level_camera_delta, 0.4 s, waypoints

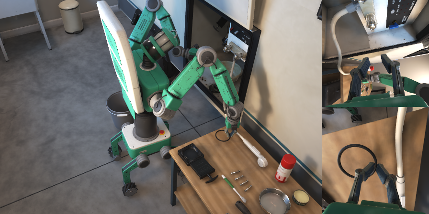R 399 1376 1198, 1 100 1, 100 -1 5, 7. L 296 1103 1597, 92 0 -40, 0 -100 0, 30. Base. Camera 2037, -1 69 72, 100 1 0

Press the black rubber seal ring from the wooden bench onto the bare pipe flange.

R499414591548514490494 L499500500500500500500 B500500500
